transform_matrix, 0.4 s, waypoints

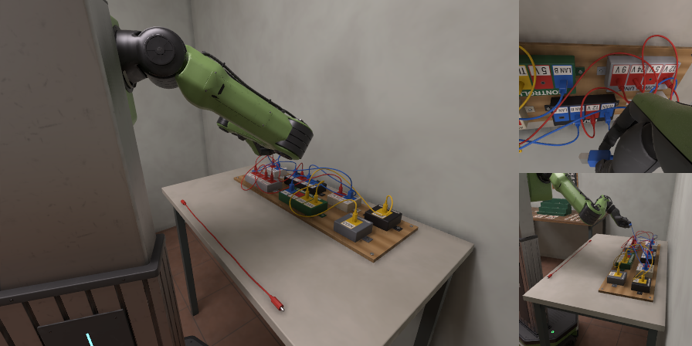R 334 -513 1020, -4 -100 -8, 49 5 -87, 1, tips 13 37 123, 17 61 126, 7 46 63, -10 38 59. Base. Camera -531 -230 1258, 91 -21 -36, -24 -97 -2
matrix: -0.872 0.487 -0.044 0.334 0.078 0.051 -0.996 -0.513 -0.483 -0.872 -0.082 1.020; gripper: 0.001; thumb: 0.013 0.037 0.123; index: 0.017 0.061 0.126; middle: 0.007 0.046 0.063; ring: -0.010 0.038 0.059
base: 0.000 0.000 0.000

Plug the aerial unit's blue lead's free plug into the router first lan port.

matrix: -0.872 0.487 -0.046 0.334 0.078 0.045 -0.996 -0.512 -0.483 -0.872 -0.077 0.935; gripper: 0.000; thumb: 0.020 0.069 0.108; index: 0.021 0.030 0.111; middle: 0.007 0.045 0.064
